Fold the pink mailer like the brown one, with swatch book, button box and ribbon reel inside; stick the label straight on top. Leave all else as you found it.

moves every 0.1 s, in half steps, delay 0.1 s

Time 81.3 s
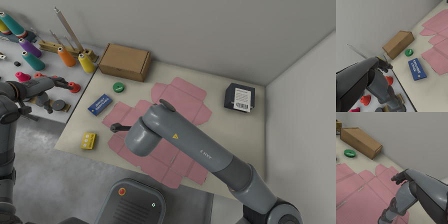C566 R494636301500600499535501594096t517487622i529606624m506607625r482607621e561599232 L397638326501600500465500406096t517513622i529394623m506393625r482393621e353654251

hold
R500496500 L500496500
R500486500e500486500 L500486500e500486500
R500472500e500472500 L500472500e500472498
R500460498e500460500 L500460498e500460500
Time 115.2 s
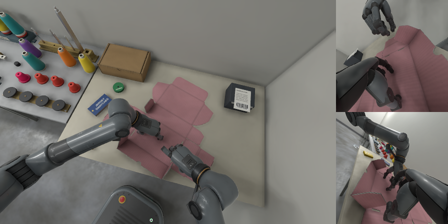C566 R513652270482596521436473572028t517516608i527576609m506544575r487540567e547626158 L488668297500600500402500518042t517494620i527414621m506456575r487460567e390631257

R596512491487506490500e525474492
R596510489488506492500
R593516488488506492500
R589532488490506491500
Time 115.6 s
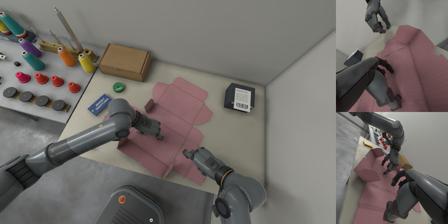C566 R533653266489599513438483577027t517516607i527576609m506544575r487540567e552621156 L488668297500600500402500518042t517494620i527414621m506456575r487460567e390631257

R575550487492504492500 Lt499503500i501485499
R554574488494502496500
R533586490 Li501484499
R516576497
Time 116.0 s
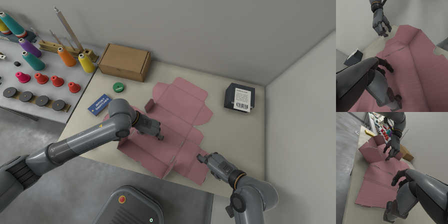C566 R547665262494599508439489579027t517516607i527576609m506544575r487540567e554619155 L488669297500600500402500518045t517495619i528411621m506456575r487460567e390631257

R503556503 Li501488500
R493530509
R488512512 Li501491501
R487510514
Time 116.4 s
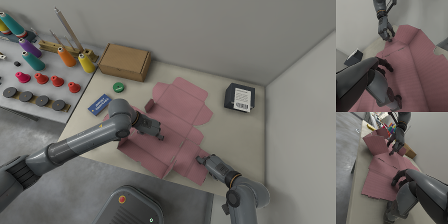C566 R547673262494599508439490579027t517516607i527576609m506544575r487540567e552622155 L488669297501600500402500518045t517495619i528409621m506456575r487460567e391631257

R488508514t501500501 L498536501i501492501
R490502511 Li501492500
R490496511 L496536502i501493500
R490488511498500501500 Lt499501501
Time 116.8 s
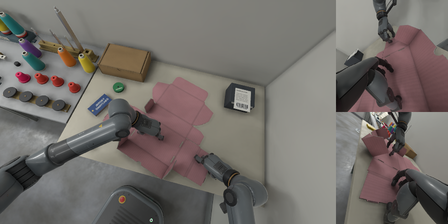C566 R546673263495600508439490579029t516514609i527576609m506544575r487540567e551622156 L488668296501600500402501518046t517496619i528410622m506456575r487460567e390631257

R488478514497500499500t502503498 Li501493500
R483472516495500498500 Lt499500501i501494500
R477468518495500498500t502504497
R473466523495500498500t503505497 Li500495500
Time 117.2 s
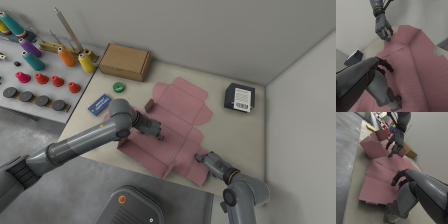C566 R545668264497600505439494579031t516513610i527576609m506544575r487540567e553621157 L488668296500600500402500518045t517495620i528411621m506456575r487460567e390631257

R477474518499500498500t503506496
R502494504509500501500t503507496 Lt499500500i500496500
R523518488519502503500t503506496
R525540487524502505500t502504498 Lt499500500i500497501
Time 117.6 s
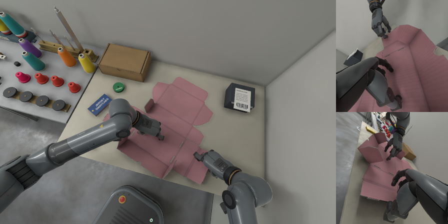C566 R545664264499600508438493579026t518518607i527576609m506544575r487540567e554619157 L488669297500600500402500518045t517495620i528410621m506456575r487460567e391630257

R514550496524502505500t501501499 Li500499501
R496542506518502506500t501499500 L496536502
R483522516511502506500t500498500 Li500500501
R476502521505500507500t500498500 Li500501501
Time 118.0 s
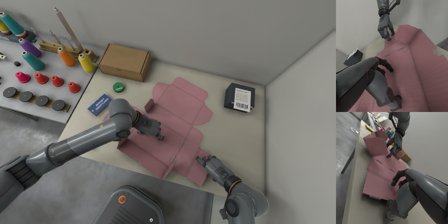C566 R547672263496597523440479577025t518518607i527576609m506544575r487540567e550623150 L488669296500600500402500518045t517495620i528410621m506456575r487460567e390631257

R471482523503500507500
R469460524504500509500t501501499 Li500500501
R466444523506498508500 Lt499497499
R460434528508498509500t502503499 L495536498
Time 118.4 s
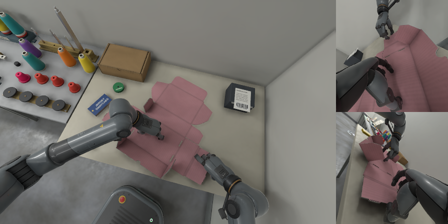C566 R544666265492596526441474577029t516514608i527576609m506544575r487540567e549624150 L488668297500600501402500517046t516497620i527414621m506456575r487460567e391630257

R455434532510500509500 Lt500496499
R448436536510500509500t502503499 Lt500496500
R447436538508500508500
R441446540505502507500
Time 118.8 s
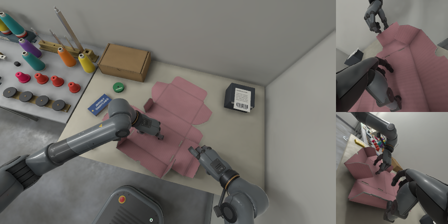C566 R534651272486594533442466574026t517517607i527576609m506544575r487540567e550624152 L488669297500600500401500517044t516495619i527412621m506456575r487460567e390631257

R436458545504502505500t501500500 L497536499i500500502
R433468548 L499536498t501497500
R428480550t501499501 Li500501502
R420496556
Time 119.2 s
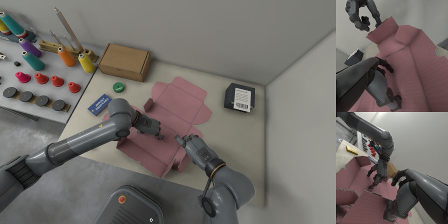C566 R519641281485592535443463573026t518517607i527576609m506544575r487540567e548625160 L488668297501600500402501517044t516495620i527413621m506456575r487460567e390631257

R432502549498500501500t500499501 Li500500501
R480490519496498500500 L495536498t501498499
R531474491490498498500t500499500e519484505
R563462480487494495500t500499500e534468503
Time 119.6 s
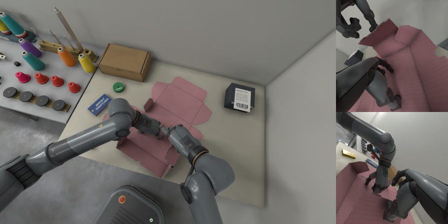C566 R510639286485593532442465574027t518517608i527576609m506544575r487540567e545627171 L488668297501600500402501518042t517493620i527413621m506456575r487460567e391631257

R577464491484490494500 Lt501499500
R588484523482486493500
R595504549481484491500t499500500 Li500499501
R597512559481484491500
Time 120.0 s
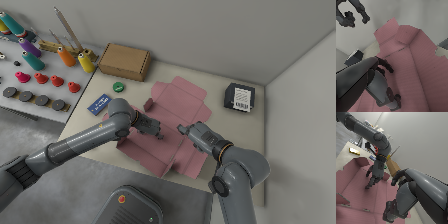C566 R524633285488597522436475573028t518516608i527576609m506544575r487540567e553618175 L488669297501600500402501517042t517493619i527413621m506456575r487460567e390631257

R588524554482486493500
R569550544487488495500 Lt501500501
R548580531491494495500
R528602519497498497500
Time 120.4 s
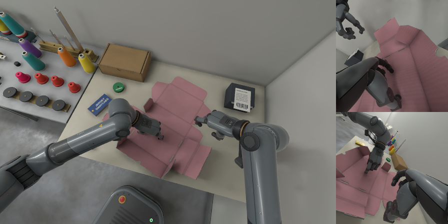C566 R544640296491599508427488567028t517516608i527576609m506544575r487540567e554607191 L488668297501600500402501518042t517493620i527413621m506456575r487460567e390631257

R511610511 Lt501501500
R505614507 Li500498500
R502600506
R502558506
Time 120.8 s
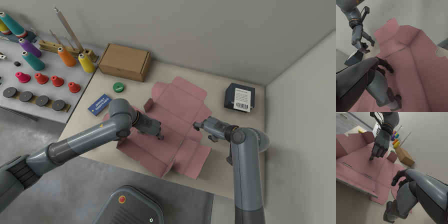C566 R546663297492599507427489567028t517516608i527576609m506544575r487540567e548611195 L488669297501600500402501518042t517494619i527414621m506456575r487460567e391631257

R502518506 Lt501501501i500498501
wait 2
Lt501502501
Li500497502
R501506502
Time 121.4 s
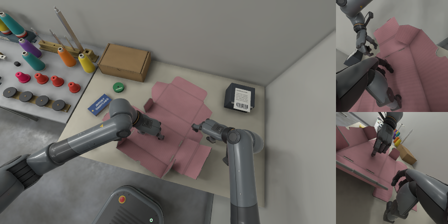C566 R546667297492599508427489567028t517516608i527576609m506544575r487540567e546613196 L489669297500600501402500518042t517494620i527414620m506456575r487460567e391631257

hold
Lt501502500
hold
Li500496501
Li500495501
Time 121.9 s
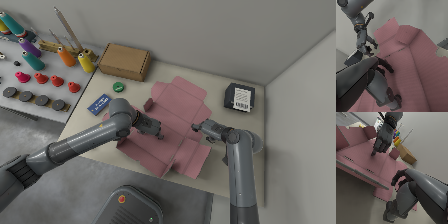C566 R546667297492599508427489567028t517516608i527576609m506544575r487540567e546613196 L489668297501600500402501518042t517494620i527414621m506456575r487460567e391631257

R501520506
R498540510
R496544511 Li500495501
R498532510 Li500494501
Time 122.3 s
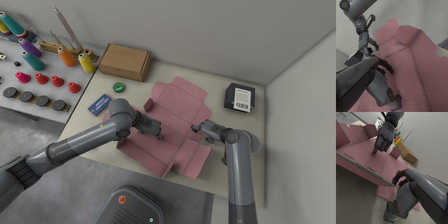C566 R545671298492599507427489567028t517516608i527576609m506544575r487540567e545613197 L489668297501600500402501518042t517494619i527414621m506456575r487460567e391631257

R496518511
R491516510
R488514512498498501500
R486512513 Lt501503501
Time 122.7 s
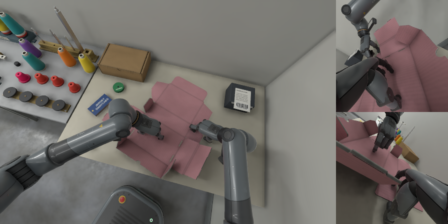C566 R544673299493599508427490567028t517516607i527576609m506544575r487540567e543613200 L488668297501600501402501518042t517494620i527414621m506456575r487460567e391631257

R489508509 Li500494500
R491502508
R491496508 L493536499i500493500
R491488508t501502500 Li501492501
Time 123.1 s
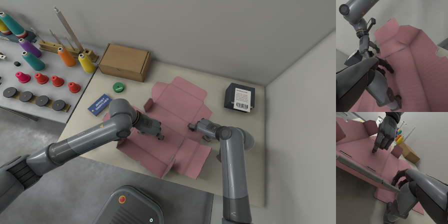C566 R543673300493600507426490567029t516514608i527576609m506544575r487540567e542613201 L489669297500600501402500518043t517495620i527414621m506456575r487460567e391631257

R490482511500500500500
R486480513499500498500t502504499
R482476514497500497500t502504498 Li501492501
R477472518494500496500t502505497
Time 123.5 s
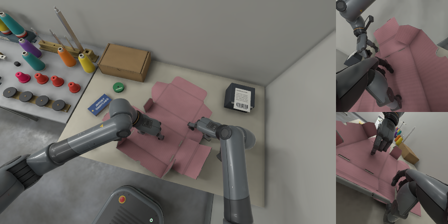C566 R542670300494600506426491567030t516513609i527576609m506544575r487540567e543612200 L489669297500600501402500518042t517494620i527414621m506456575r487460567e391631257

R472470521t503506497 Li501491501
R467472521t503506497
R466476521502500506500 Li501490501
R461480526507500512500t503504498 Lt500502500
